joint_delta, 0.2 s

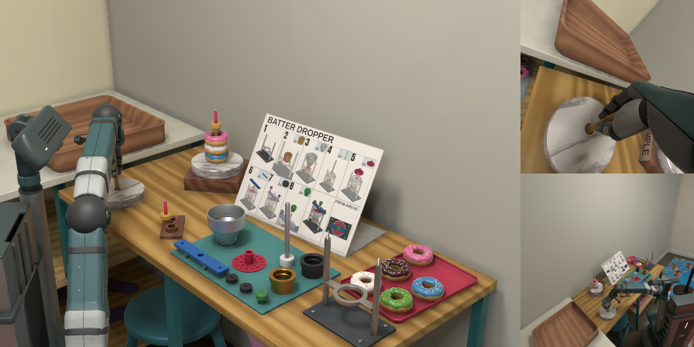R joints -89 23 54 66 -2, 59 622 84, 2 0 -100, -1 100 0, 4, tips 16 38 124, 21 57 125, 4 56 125. Torso joints 195. Base. Camera 384 -1345 971, 4 91 -42, 100 -5 -1

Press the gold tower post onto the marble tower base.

R500499506496500496t500514495i499491496m500495497 B500500500
